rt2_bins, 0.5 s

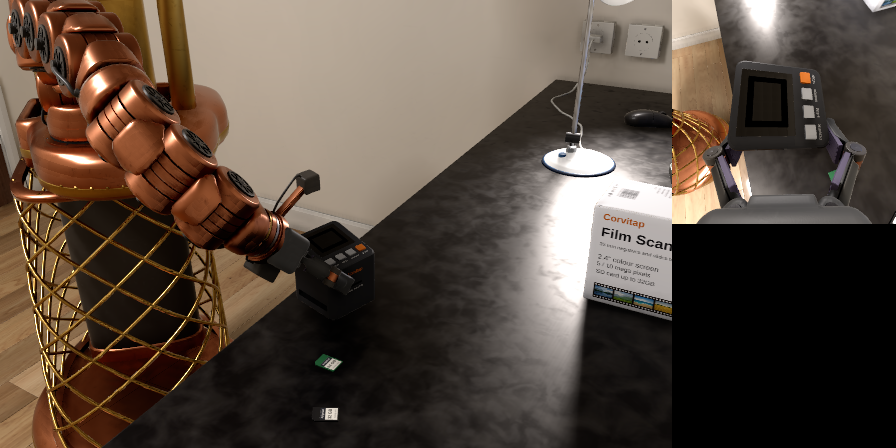R 606 354 74, -35 62 -71, 87 49 0, 88. Camera 1463 210 601, -87 17 -46, 21 98 -4

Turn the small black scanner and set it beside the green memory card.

0 128 116 116 128 128 151 48
